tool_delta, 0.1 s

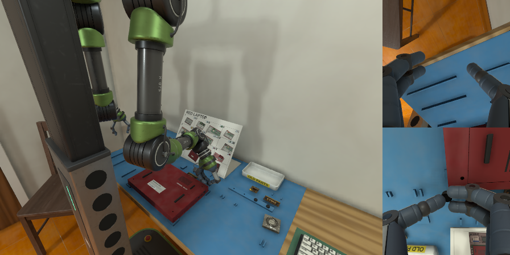R 80 595 666, 7 100 -5, -74 8 67, 2, tips 0 -10 129, 12 10 130, -12 9 130. L -490 545 1131, -1 100 0, 95 0 31, 61, tips 0 39 146, 12 -38 147, -12 -38 147. Base. Camera 652, 0 41 91, 100 0 0

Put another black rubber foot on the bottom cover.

R516521501499501500498t500502499i500499499m500499499 L500500500500500500499t500500500i500500500m500500500
